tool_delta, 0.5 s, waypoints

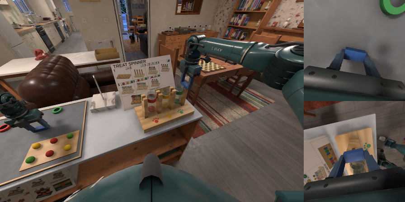R 192 317 493, 0 100 0, 40 0 -92, 50. L -615 489 313, 1 100 3, 92 -3 38, 50. Base. Camera 1351, 0 67 74, 100 0 0

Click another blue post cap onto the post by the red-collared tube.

R502501503500500500490 L500500501500500500490
